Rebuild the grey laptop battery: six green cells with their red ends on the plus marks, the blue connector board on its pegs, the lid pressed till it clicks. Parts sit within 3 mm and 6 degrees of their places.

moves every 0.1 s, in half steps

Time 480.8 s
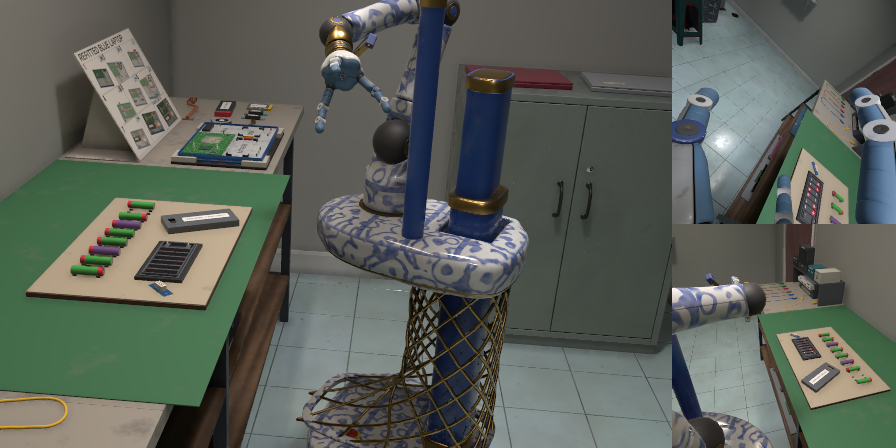C522 R514596646511540409402488483142t500418647i571541647m429541647e570561753

hold
B499502500
B496506500
B492511500
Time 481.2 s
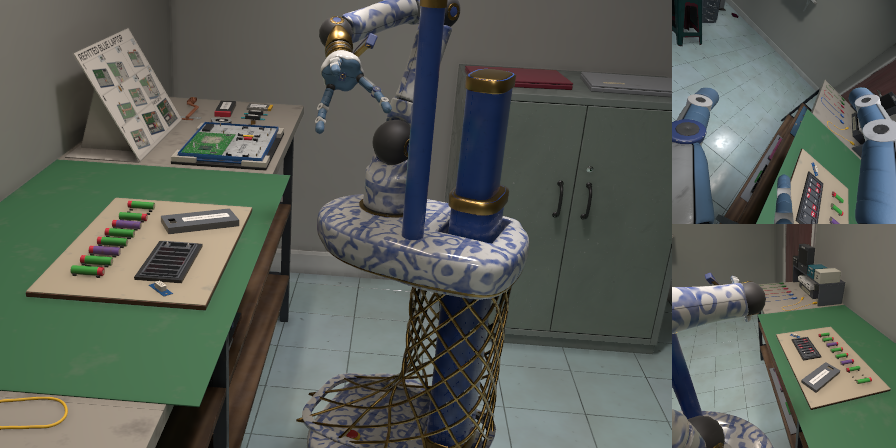C522 R514596645511540409402488483142t500418647i571541647m429541647e570561752

B488517500
B484523500
B481528500
B479531500
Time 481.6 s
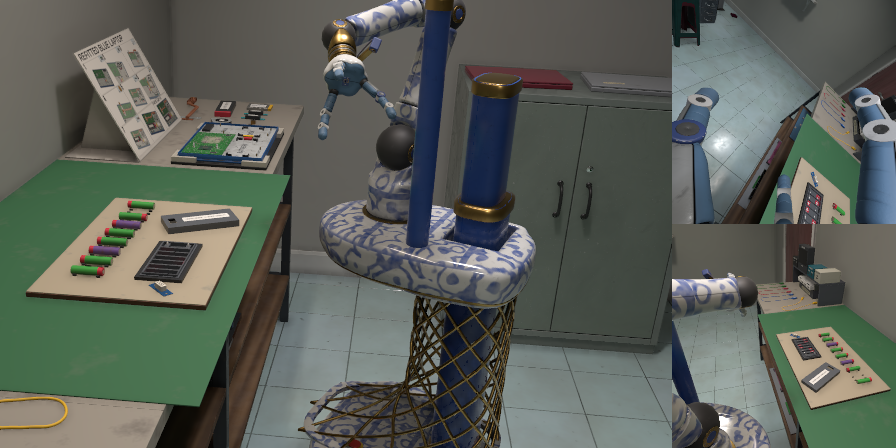C522 R515596632511540409402488483142t500418647i571541647m429541647e572561741

B477534500
B476535500
B476535500
B477534500
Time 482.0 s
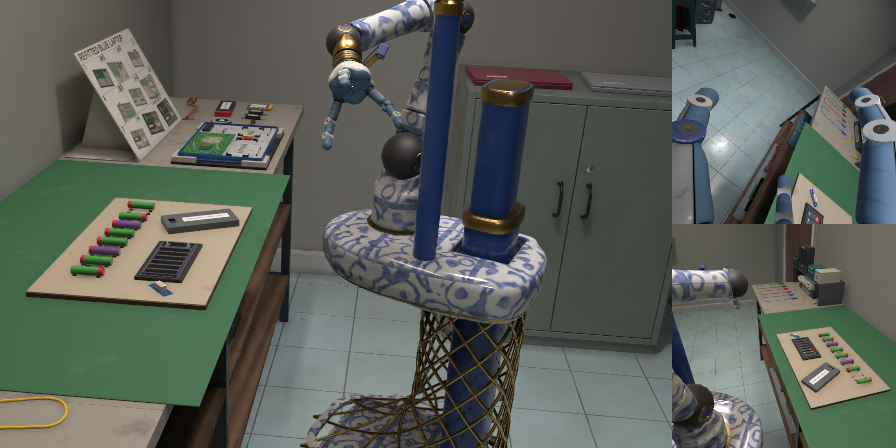C522 R518596615511540409402488483142t500418647i571541647m429541647e574561724

B478533500
B480530500
B481527500
B484522500
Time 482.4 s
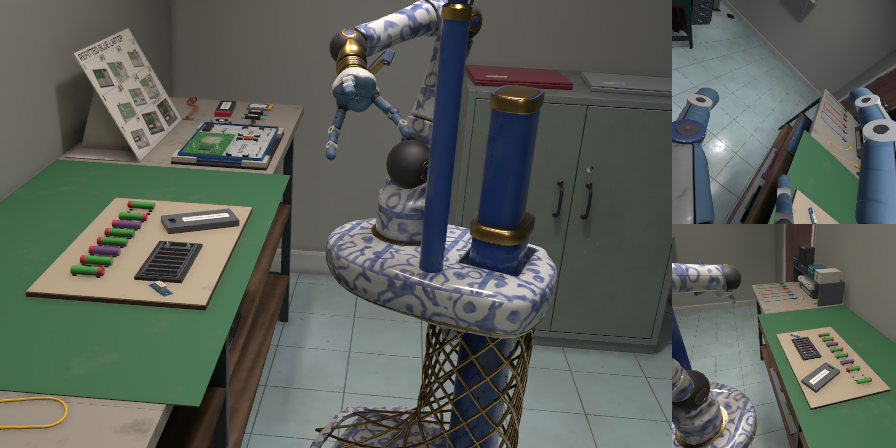C522 R520596600511540409402488483142t500418647i571541647m429541647e576561709

B488517500
B493511500
hold
hold
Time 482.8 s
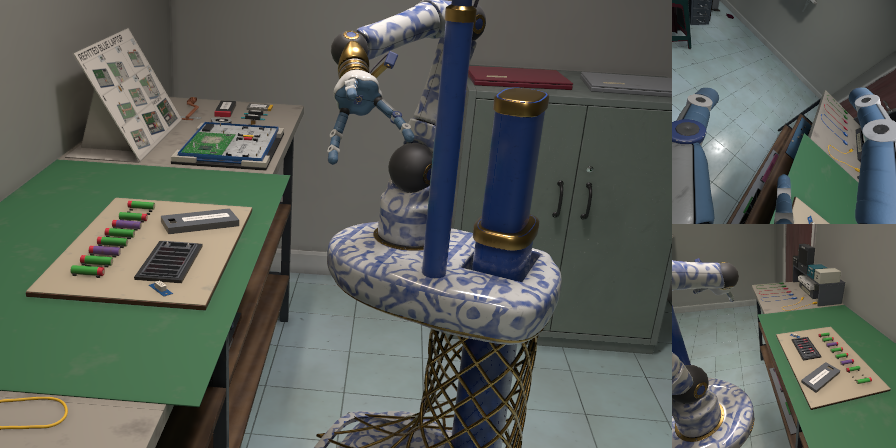C522 R520596596511540409402488483142t500418647i571541647m429541647e577561703

hold
R490506502502504499500t500505500i496498500m504498500
R477514502504508500500t500510500i491495500m509495500
R455524508506514499500t500511500i490494500m510494500
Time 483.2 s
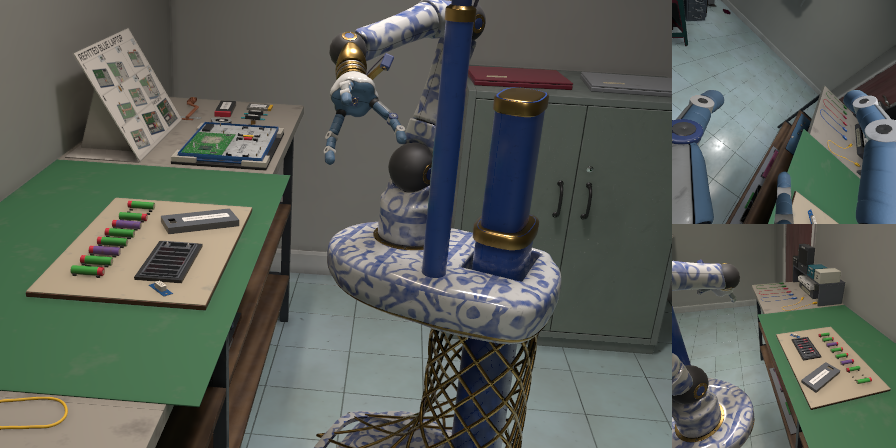C522 R517598596507541409402488486132t500426647i564537647m436537647e576561702

R435534513508522498500t500510500i491495500m509495500
R419542516511528499500t500507500i491495500m509495500
R413548516513530499500t500506500i491495500m509495500
R408550516513532499500t500505500i491495500m509495500
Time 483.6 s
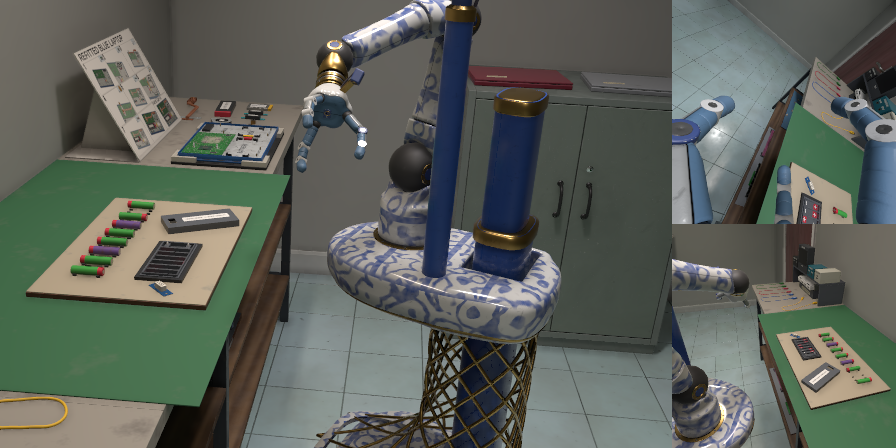C522 R500607600491548413401490505109t500435647i553531647m447531647e573559697

R406550515513534499500t500506500i491495500m509495500
R407550515513534500500t500507500i491494500m509495500
R408550516513532500500t500508500i491494500m509494500
R408550516513532500500t500508500i490494500m510494500
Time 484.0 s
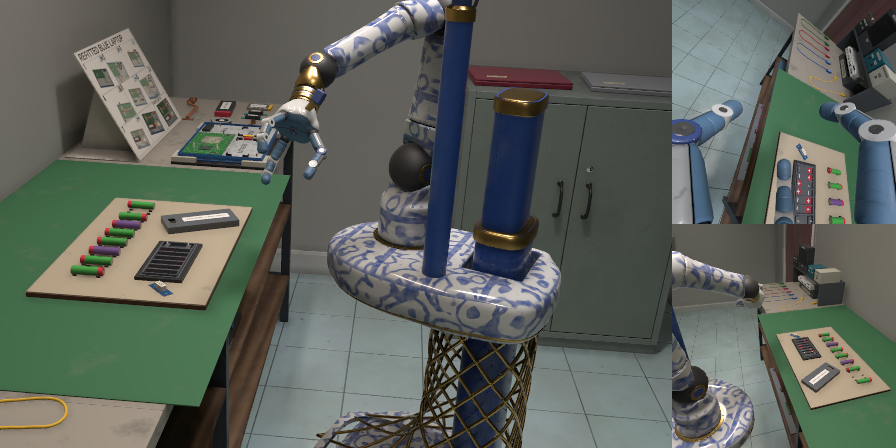C522 R480617603473556422404489526087t500444647i543524647m457525647e565556690

R406550515513534499500t500508500i490494500m510494500
R407550515513534499500t500508500i489494500m511494500
R407550515513532500500t500508500i489494500m511494500
R407550515513532500500t500511500i489494500m511494500
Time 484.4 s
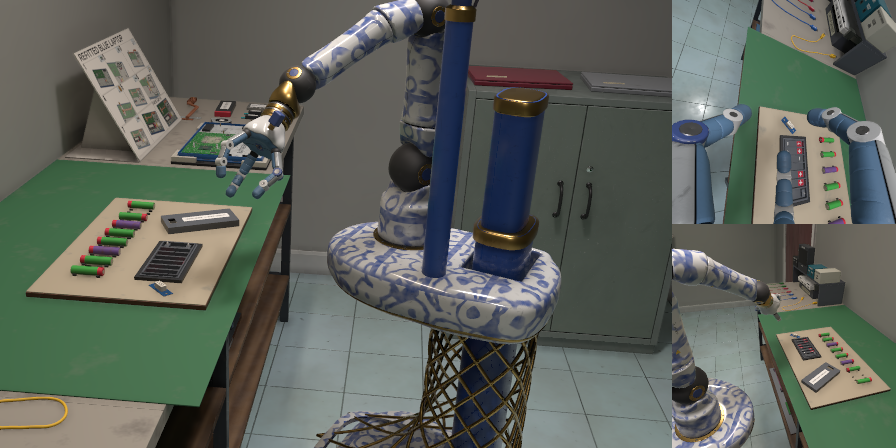C522 R460628606457563435412487546061t500454647i530517647m470518647e554555682

R407550515512534501500t500512499i488494499m511493499
R409548514512532501500t500513499i494497499m505497499
R407548515513532499500t500513500i495497500m505497500
R407548513513532499500t500512500
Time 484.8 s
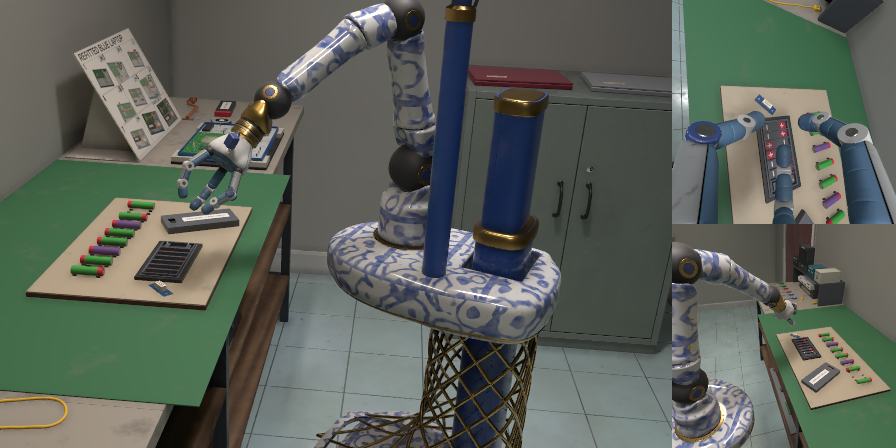C522 R440639610445569452424484563038t500470647i522513647m478513647e539557674

R406550511512532501500t500502499i494496498m506497498
R408548510512532501500t500512495i482489491m519489491
R408548510512532501500t500502500i498499499m502499499
R406548511514532502500t500510497i491495496m509495496
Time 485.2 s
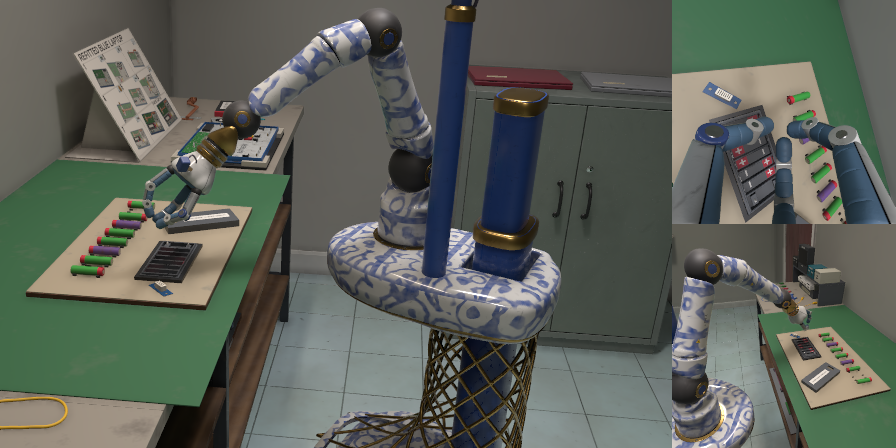C522 R421649613437572471440478577017t500478645i512507643m488507643e527563659

R406548511514532502500t500498503i510506505m490506505
R408548510513532500500t500498502
R408546510512532501500
R414544509512530501500i504502501
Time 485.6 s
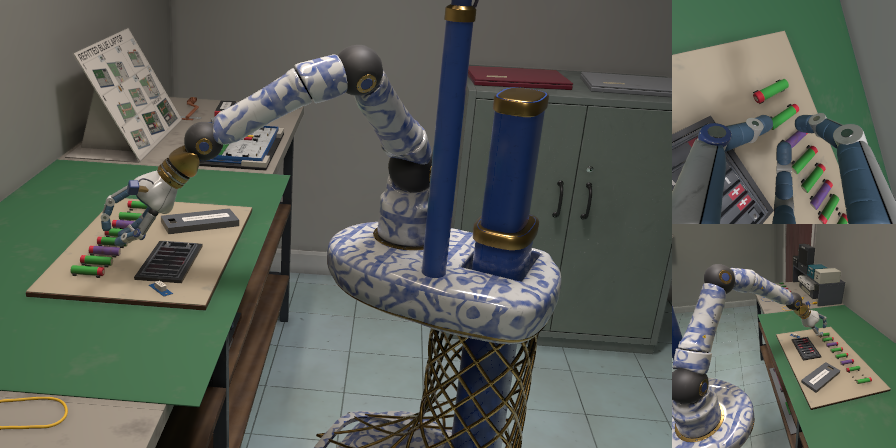C522 R401660617434575493458471586030t500477647i520511647m480512647e517578637

R422540508510526502500t500499500
R444530504507518501500
R466518503505512502500
R485508500
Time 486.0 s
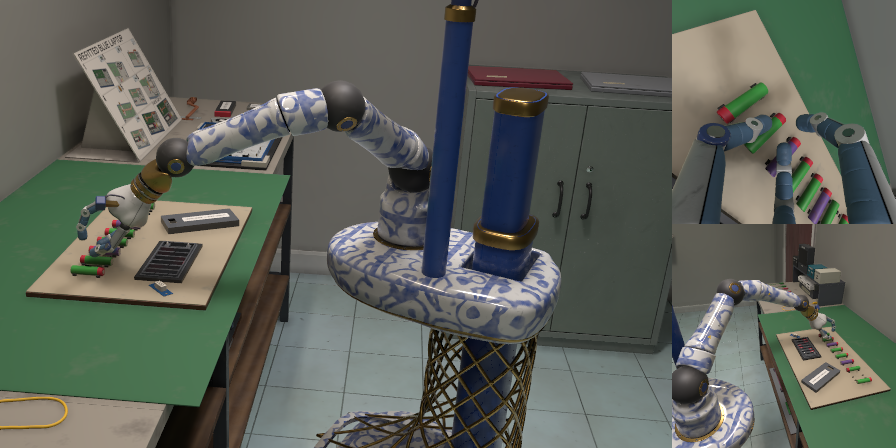C522 R390665619434575505469467589031t500476646i521512647m479512647e509593627

hold
hold
hold
hold
R501508502
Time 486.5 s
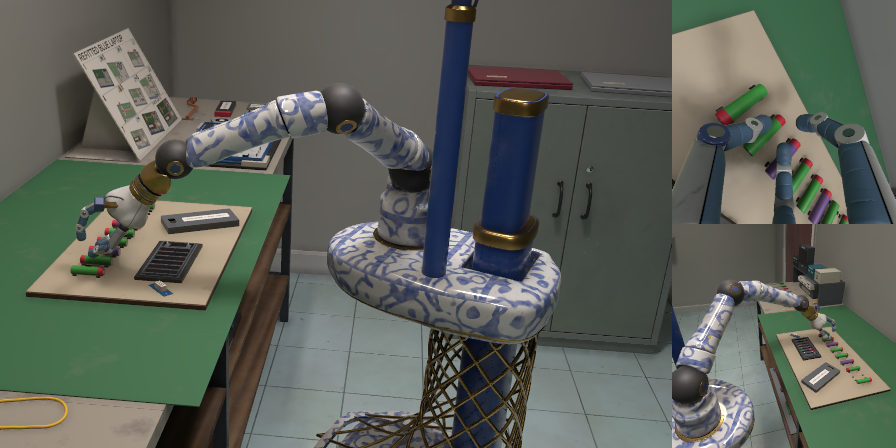C522 R390666619433574505469466589031t500476646i521512647m479512647e509594626

R501516506500502500500
R501524506
R502524504
R501522502
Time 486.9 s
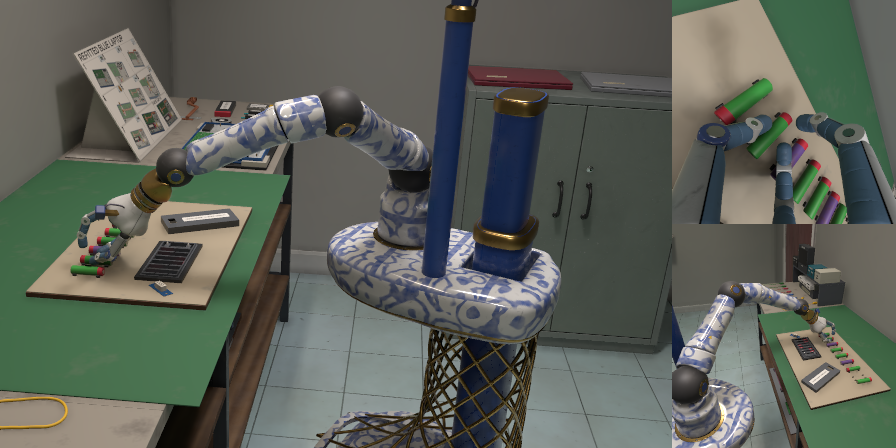C522 R391670619433574506470466589031t500476646i521512647m479512647e508595625

R501518502t500503500i497499500m503498500
R501512502t500505500i495498500m505497500
Ri495497500m504497500
R499504503t500504500i495497500m505497500
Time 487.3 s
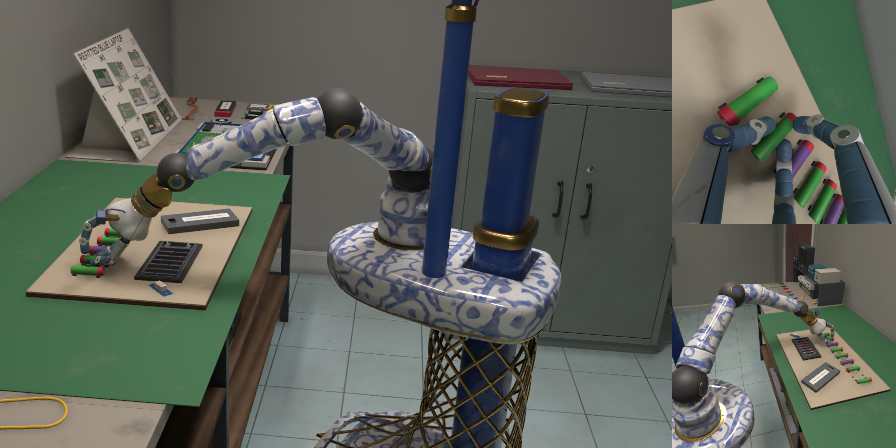C522 R391672619433574506470467589021t500481646i516510647m484509647e508596625

Rt500504501i496497500
Rt500501500i498499499m502499499
Rt500503498i495497497m506496496
R497500504t500505497i493496496m509494495
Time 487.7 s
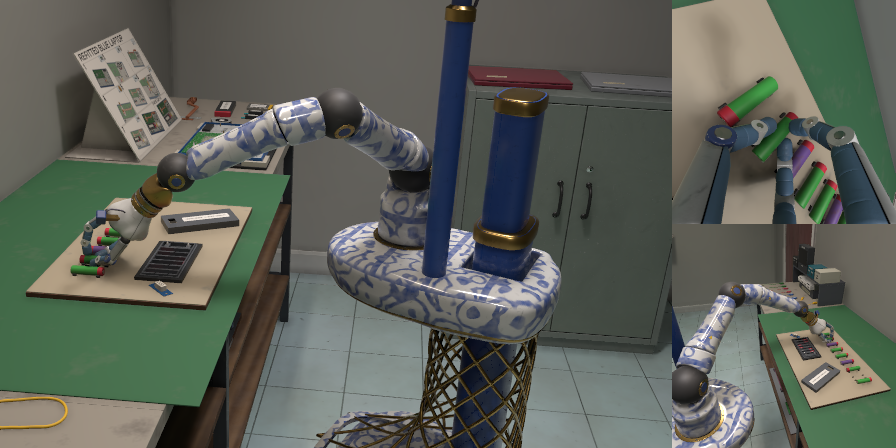C522 R391672619433574505470467589015t500482646i512507645m487509646e508596625

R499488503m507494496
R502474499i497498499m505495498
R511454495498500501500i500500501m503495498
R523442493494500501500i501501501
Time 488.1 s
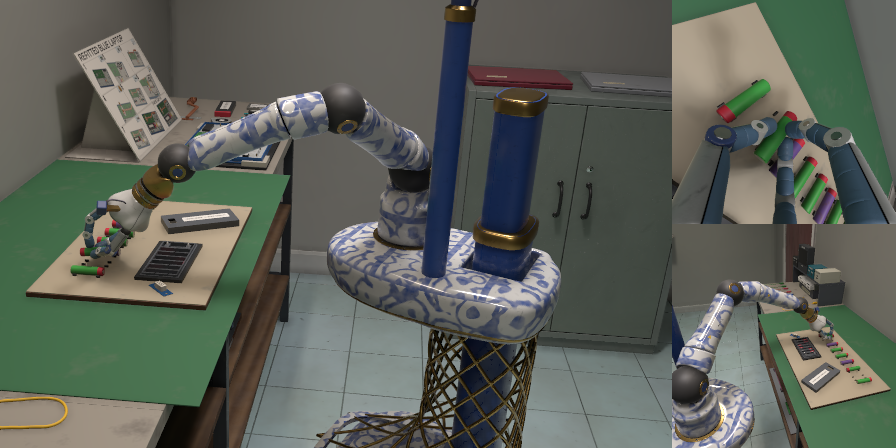C522 R392666619433574505470467590013t500482646i509505644m488509646e509594626

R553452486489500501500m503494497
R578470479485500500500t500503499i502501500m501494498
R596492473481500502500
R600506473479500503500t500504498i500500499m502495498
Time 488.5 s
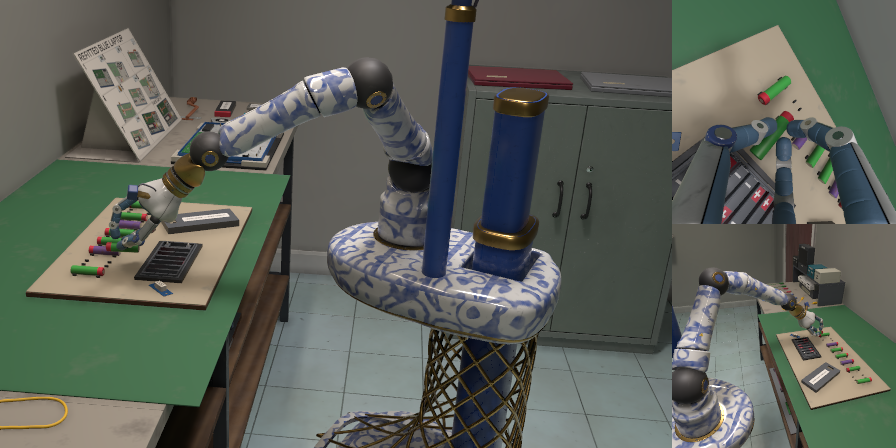C522 R408661614432573496470478593012t500484646i511506645m488505645e522582629

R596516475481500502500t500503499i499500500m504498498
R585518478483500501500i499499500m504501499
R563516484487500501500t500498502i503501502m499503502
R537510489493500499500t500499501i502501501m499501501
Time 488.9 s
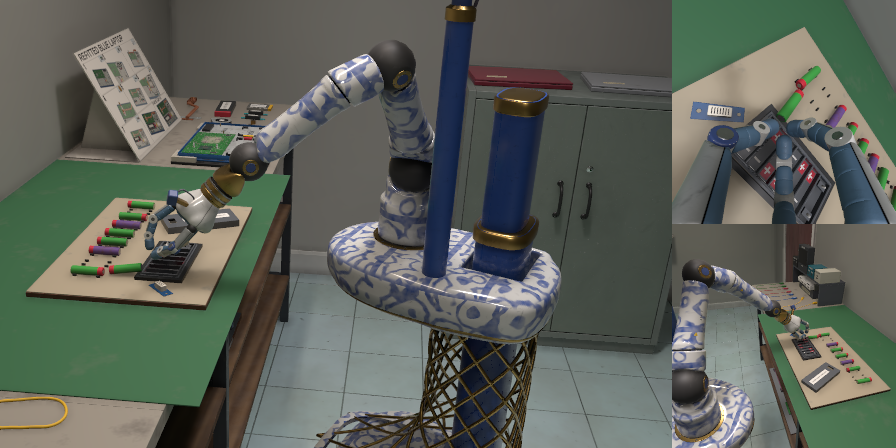C522 R424664610431571488470487595011t500485646i511506645m490506645e532574633

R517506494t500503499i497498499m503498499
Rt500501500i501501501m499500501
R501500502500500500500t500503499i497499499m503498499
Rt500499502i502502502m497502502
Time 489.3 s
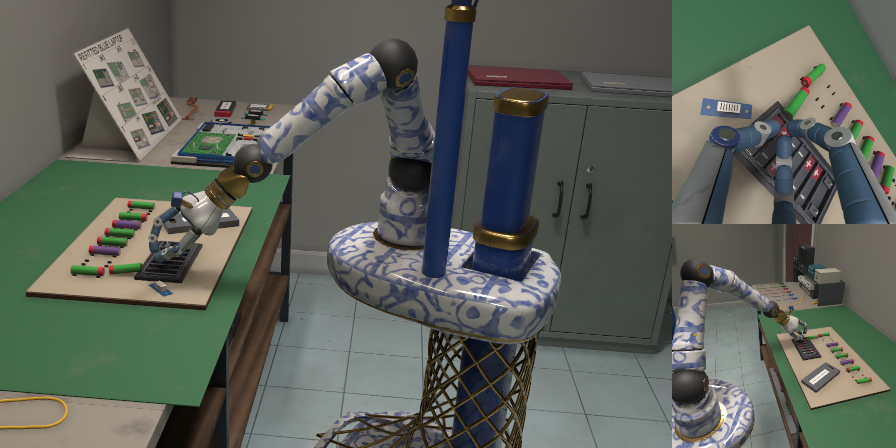C522 R426665609431571487470488595008t500487645i510506645m491505645e533573633

Rt500499501i502501501m497502501
hold
hold
R491500500504498498500t500499500i502501500m498501500
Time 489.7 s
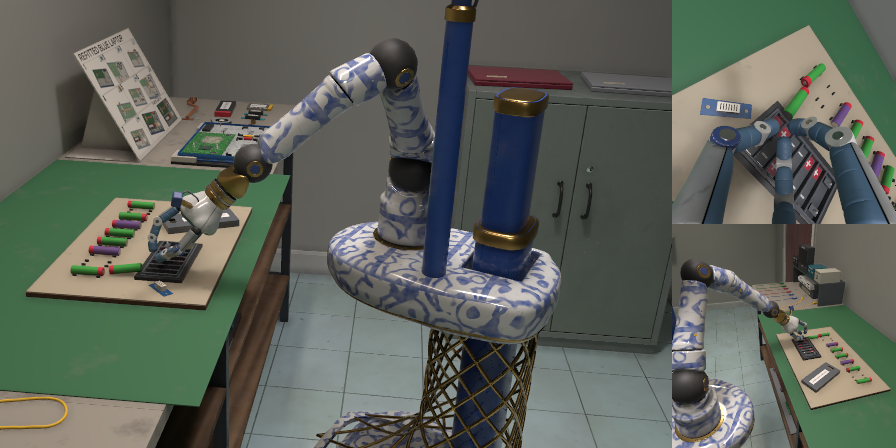C522 R425665609431572487470488595013t500485647i512507646m488507646e533573633

R479498499508496494500t500494500i506503500m494503500
R460498499515492489500t500491500i508505500m492505500
R444498498520490486500
R434500496524488485500
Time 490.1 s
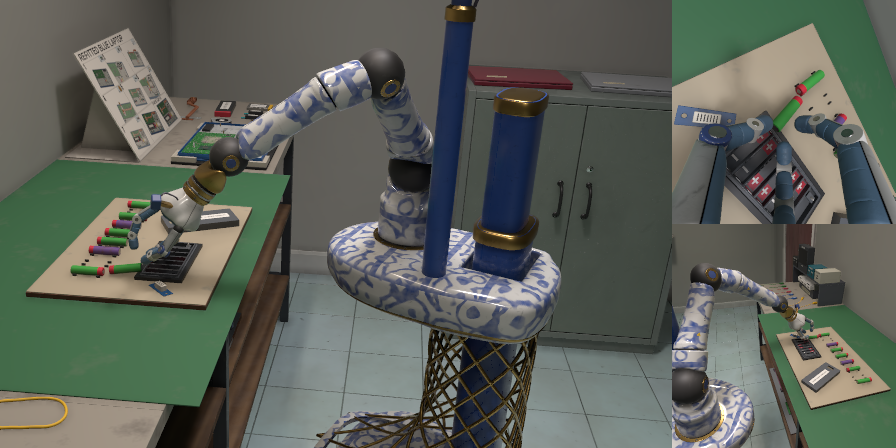C522 R416665609438578492463480591029t500477647i519511646m480511646e527578631

R438500494524488485500
R453500498518490487500
R471498500512494492500
R487498500
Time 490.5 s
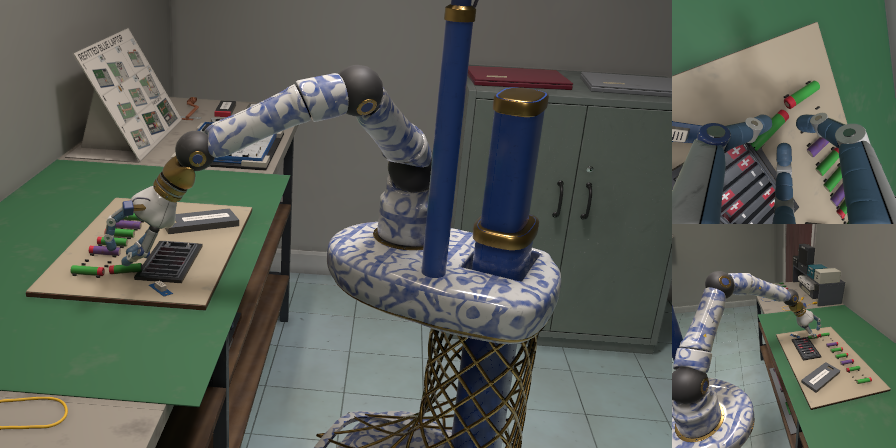C522 R408665609445583499456472585031t500476647i520512646m479512646e517585628

hold
hold
hold
R500508500
R498518501500502500500
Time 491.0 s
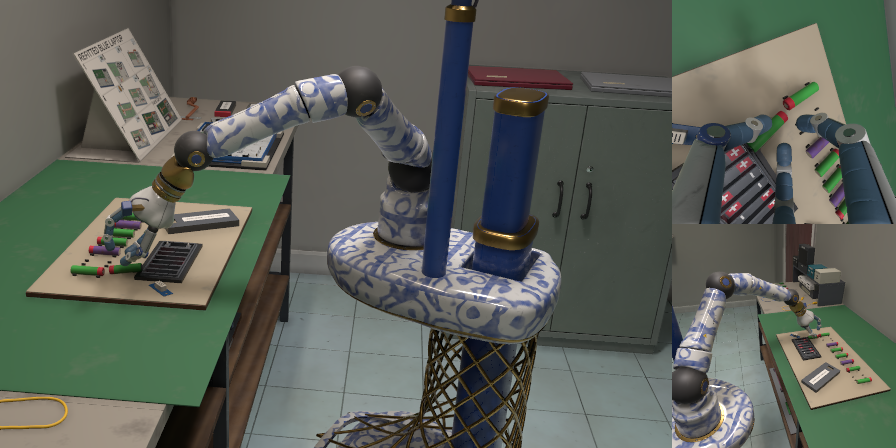C522 R407665609445583499456472586031t500476647i520512646m479512646e517586627

R499524503
R501524502
R501522502
R500518500t500503500i498499500m502499500
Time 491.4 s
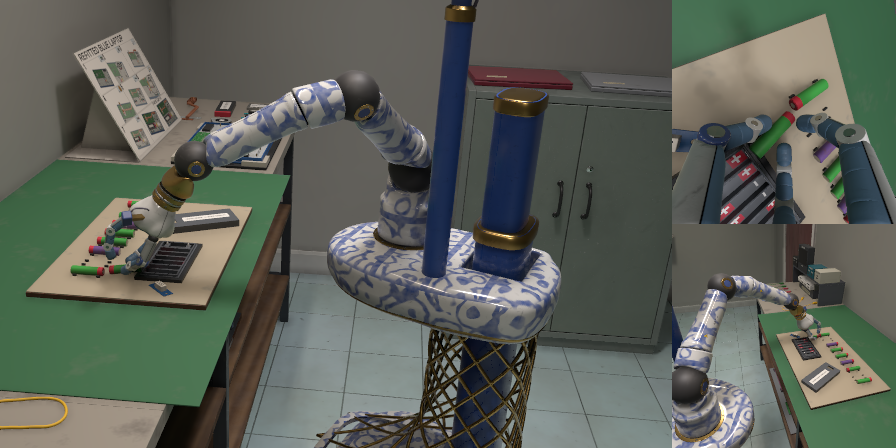C522 R407670609445583499457472586031t500476647i520512646m479512646e516588626

R499510498t500505500i496498500m504498500
R500504500t500505500
Rt500505500i496498500m504497500
Rt500505500i496497500m504497500
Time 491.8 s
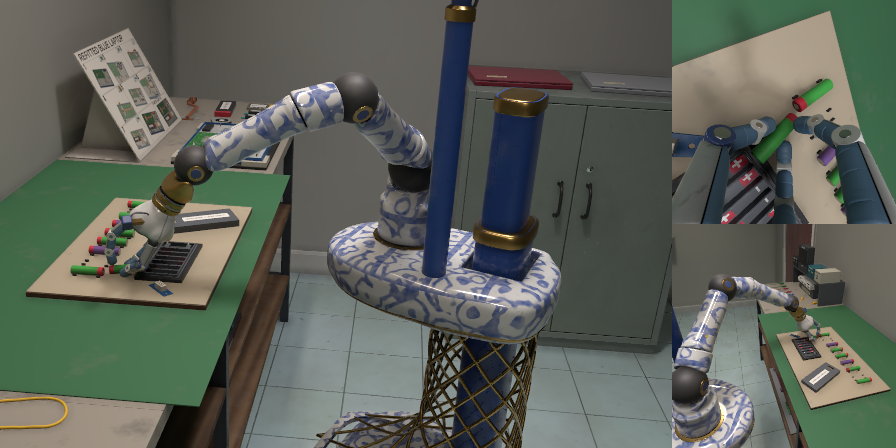C522 R407672609445583499457472586022t500482647i517510646m483510646e515589626

Ri496497500m504497500
Rt500501499i499499499m502499499
R500498500t500504497i496498497m506496496
R500486500t500506496i494497496m508495495
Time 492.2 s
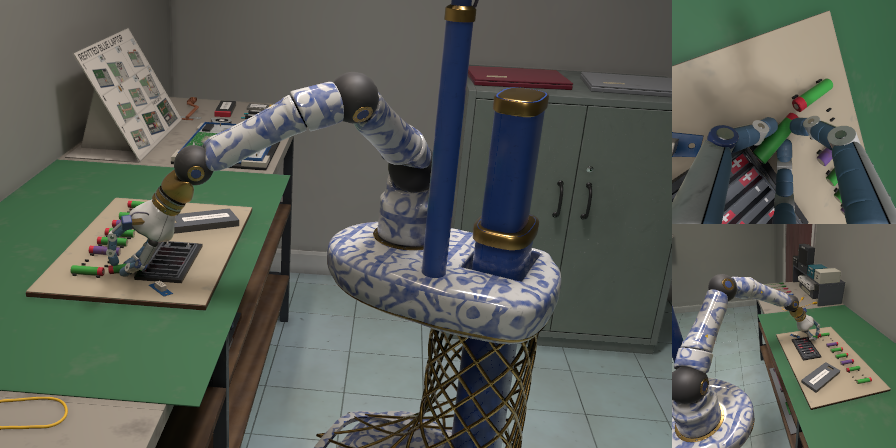C522 R407672609445583499457472586017t500483646i513508645m485509646e515589626

R502472499m507495496
R508452498496502502500t500506498i497498499m505494497
R517442499493504503500m505493497
R537452503486506507500i499499500
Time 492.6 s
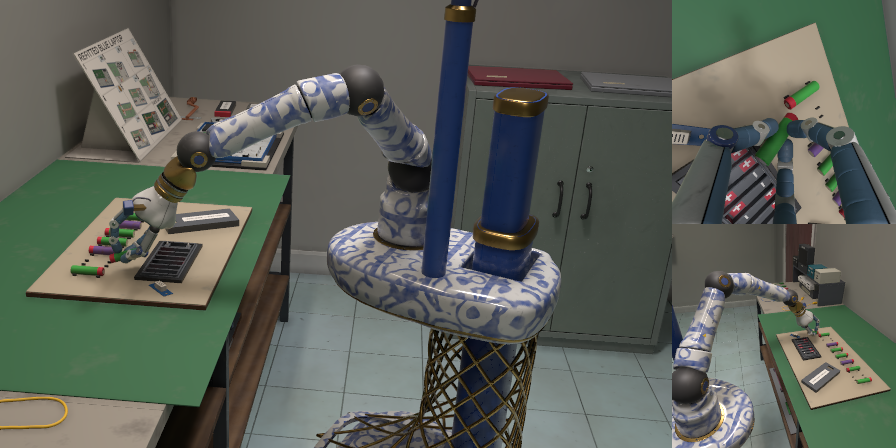C522 R409663609444583498458474587014t500484646i510506644m486510646e519584628

R556478502479510512500
R566504500475512514500
R566520500475512514500
R551524500481510511500
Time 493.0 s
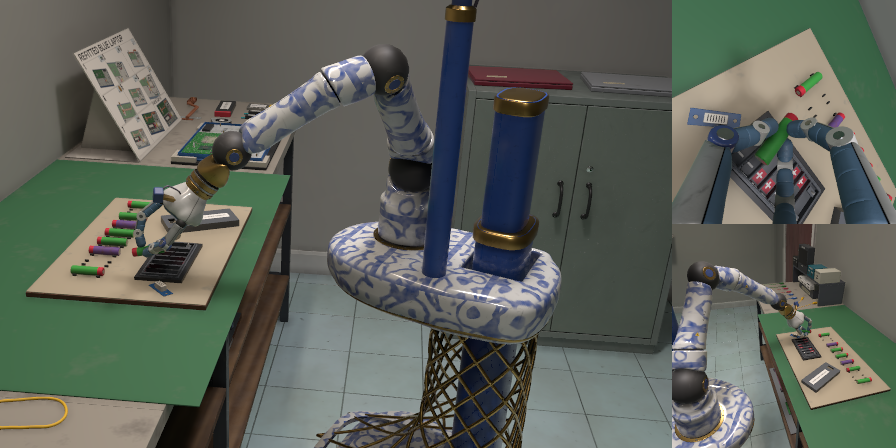C522 R421662608436576489467485593014t500484646i510506644m486509646e530575632

R531516501490506507500t500506497m505492497
R515508500496504502500
hold
R501500502
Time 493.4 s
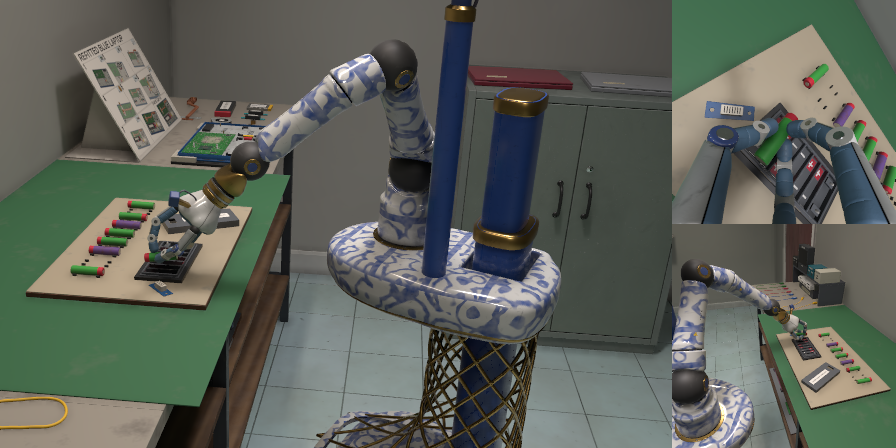C522 R426665608433573488471489595014t500484646i510506644m486509646e533574633

hold
hold
R500504500500502504500
R502510499501506511500t500507497i501500500m505491496
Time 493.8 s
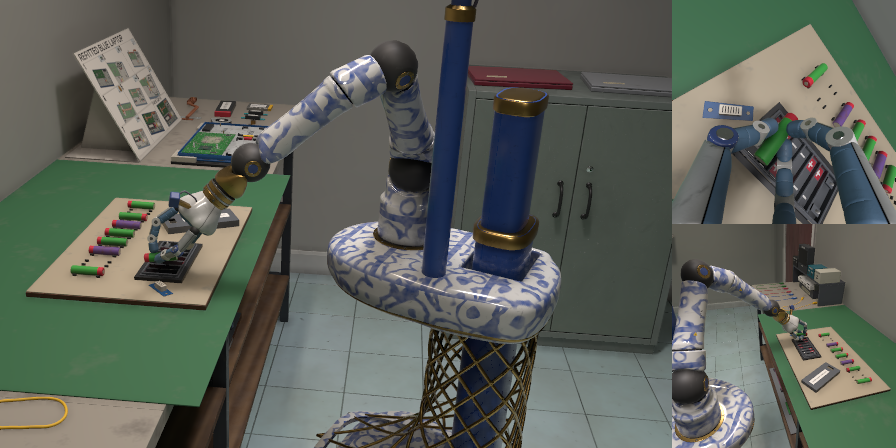C522 R425665608432572488472489595014t500484646i510506644m486509646e533574632

R503516496501510513500
R504518498502510514500
R502518499501506511500
R502514499501504506500t500505498m504494497
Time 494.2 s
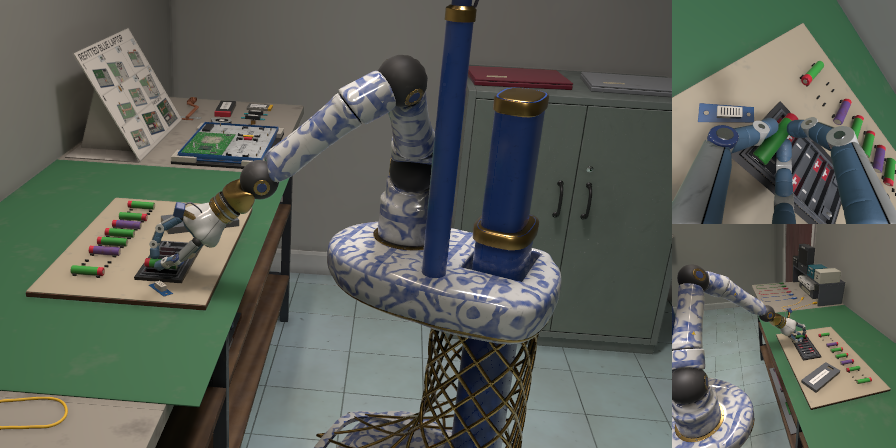C522 R426669608426566493478486597014t500484646i511506644m485508646e537579625

Rt500502499m501498499
Rt500499500m499500500
Rt500499500i501501500m499500500
Rt500498500i502501500m499501500
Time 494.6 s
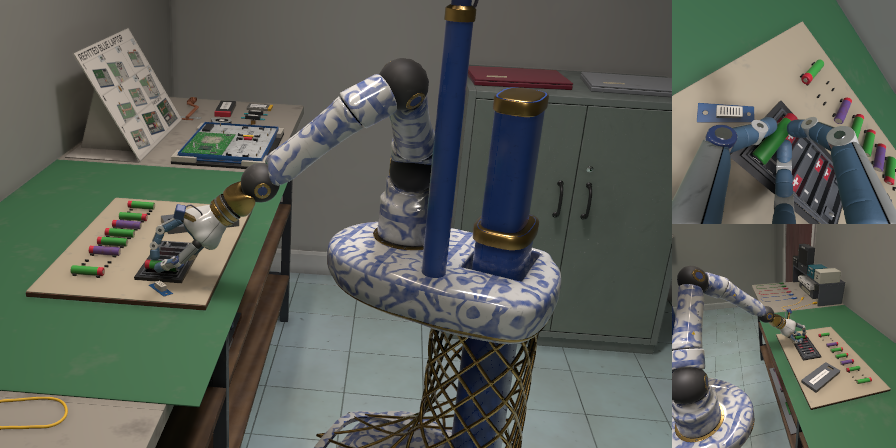C522 R426669608425566494479485597017t500482647i511506644m484509646e538580623

Rt500498500i503502500m498501500
Rt500498500
Rm497501500
hold
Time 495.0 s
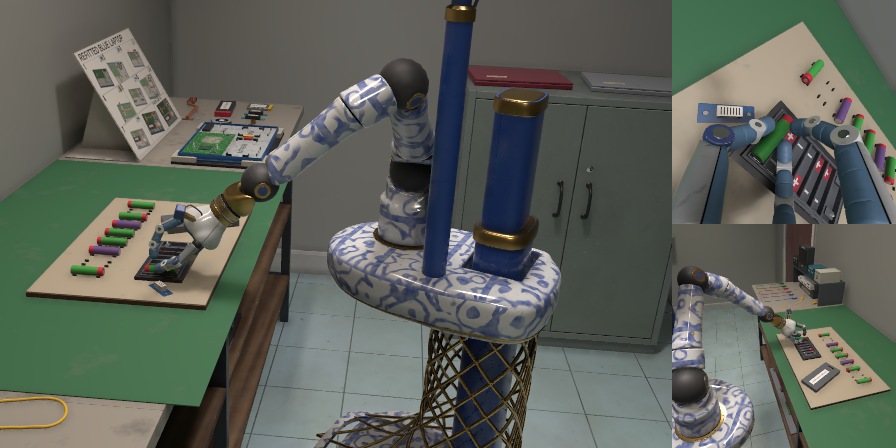C522 R426669608425566494479485597021t500480647i514508644m484510646e538580623

Rm497501500
Rm497501500
Rm496501501
R501496502
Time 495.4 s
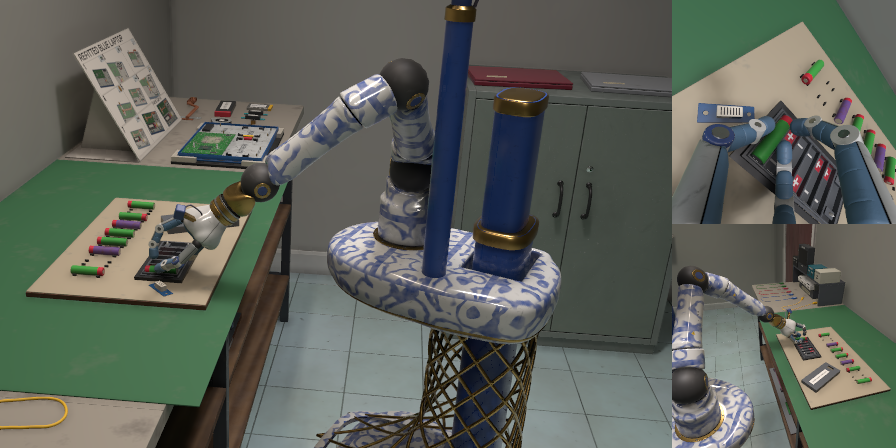C522 R426669608425566494479485597021t500480647i514508644m483510645e538581623

R501488502
R498480496m496501501
R496476486t500499500i501501501m500500501
R493482481i503502502m501500500
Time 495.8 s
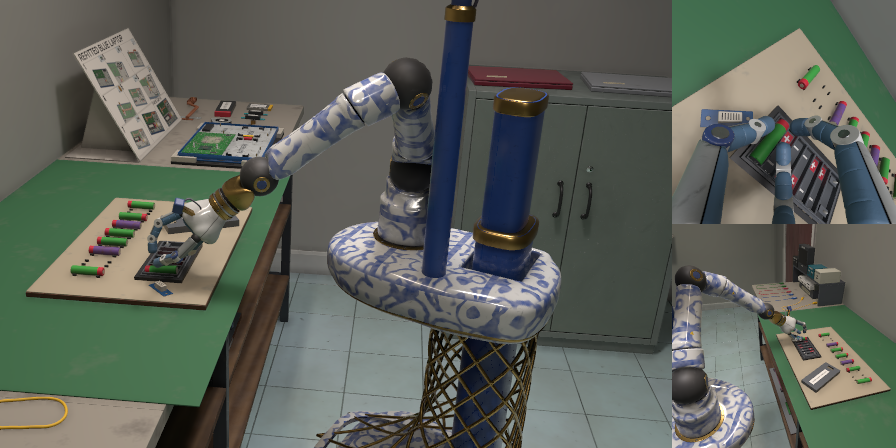C522 R425665607425566494479485597024t500480647i515508644m480511647e539580623

R494498483t500499500
R495514489t500499500i503502502
R497522495i502501501
R500522500
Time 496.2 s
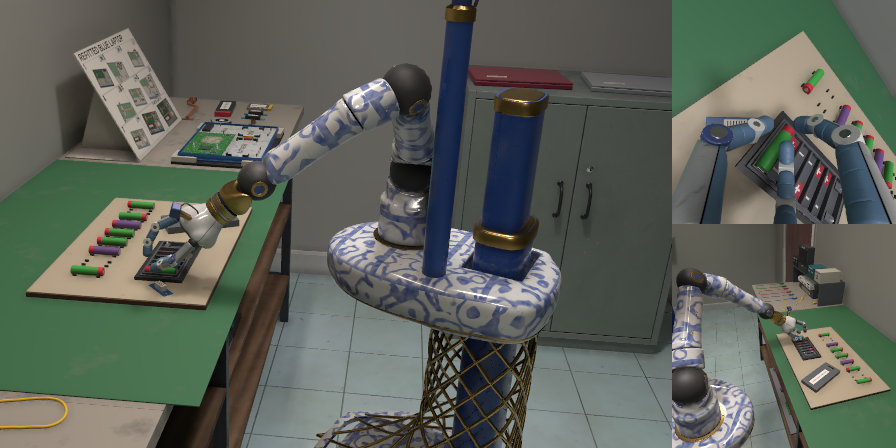C522 R424668605425566494479485597025t500479647i518510646m485512645e539583621

R500524500
R500520500m494498502
R499514498m491499504
Rm488499505
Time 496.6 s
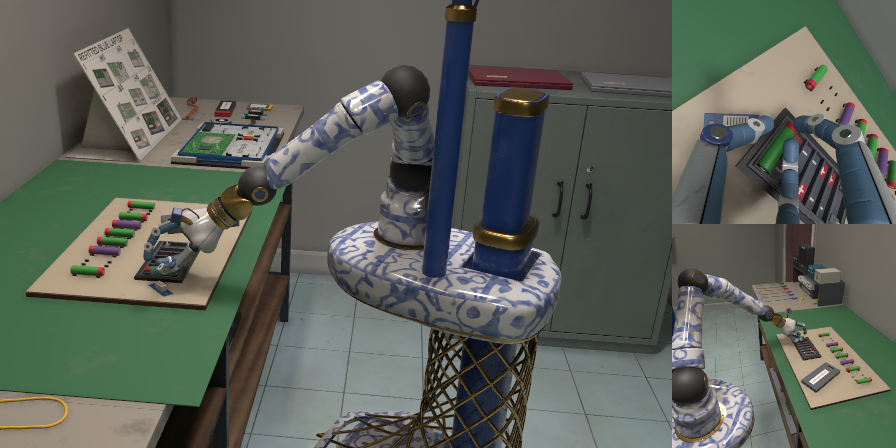C522 R425670605425566494479485597023t500479647i518510647m492515643e538583620

Rm485498506
R498508496m483497506
R498504496m481497507
R498492496m479497507
R495478503t500498500i502501500m476497506
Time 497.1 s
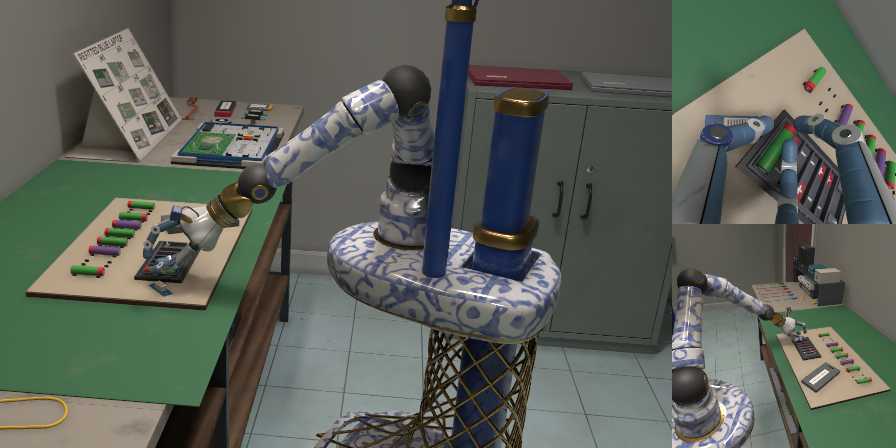C522 R424668605425566494479485597026t500478647i518510647m486514646e539583620

R483468517501498497500m477497505
R469466537505498496500i502501500m480496502
R449472561510496493500m491498500
R436482576514496491500m508501498
